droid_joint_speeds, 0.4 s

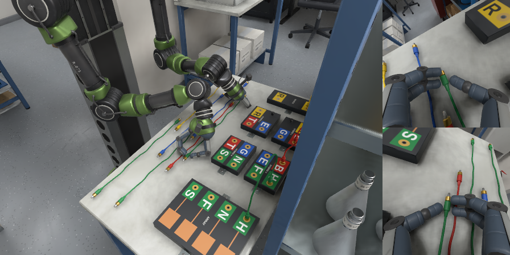R joints -32 6 101 140 90 -10, 479 -146 7, -8 -73 -68, -92 -22 33, 13, tips 0 -14 128, 12 16 130, -12 16 130. L joints -15 -6 115 157 76 -34, 482 257 6, 8 68 -73, 84 -44 -32, 13, tips 0 14 127, 12 -16 131, -12 -16 130. Torso joints 627. Base. Camera 878 -567 689, -48 55 -69, 79 61 -7

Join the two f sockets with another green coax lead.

[0.00, 0.00, 0.00, 0.00, 0.00, 0.00, 0.94, 0.000, 0.013, 0.000, 0.000, -0.010, 0.000, 0.000, -0.010, 0.000, 0.00, 0.00, 0.00, 0.00, 0.00, 0.00, 0.94, 0.000, -0.013, 0.000, 0.000, 0.013, 0.000, 0.000, 0.012, 0.001, -0.001, 0.000, 0.000, 0.000]
